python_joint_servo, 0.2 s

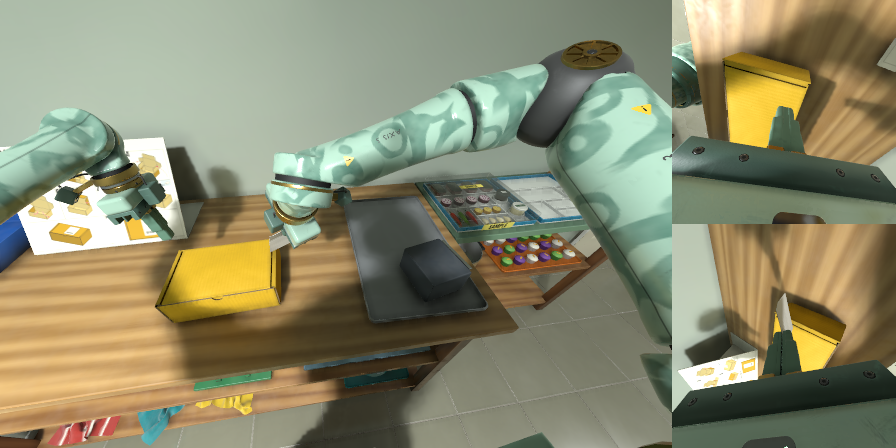R joints 121 16 -111 109 -129 71 149, 528 9 191, 51 20 -84, -77 -33 -55, 0. L joints 94 36 -75 64 134 -124 -20, 597 273 166, -11 -14 -98, 99 -4 -10, 0. Torso joints 276. Base. Head -13 43. Camera 173 -18 517, 72 -16 -68, -22 -98 0
right.servo_j([2.112, 0.284, -1.932, 1.895, -2.253, 1.234, 2.596])
right.gripper.move(0.000)
left.servo_j([1.648, 0.636, -1.316, 1.120, 2.345, -2.163, -0.355])
left.gripper.move(0.000)
torso.move(0.276)
base.move(0.000, 0.000, 0.000)
head.move(-0.219, 0.742)

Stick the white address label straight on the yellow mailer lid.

right.servo_j([2.090, 0.073, -1.921, 1.744, -2.344, 1.352, 2.782])
left.servo_j([1.647, 0.636, -1.315, 1.119, 2.342, -2.161, -0.356])
